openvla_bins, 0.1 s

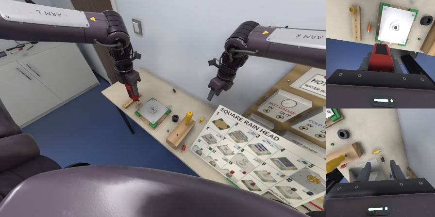R 266 -67 571, 1 58 81, 84 -44 31, 50. L -159 -94 562, 0 59 81, 81 47 -34, 42. Base. Camera 635, 0 -58 -81

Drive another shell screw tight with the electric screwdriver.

128 128 128 128 128 128 116 128 130 132 128 128 128 73 128 128 128
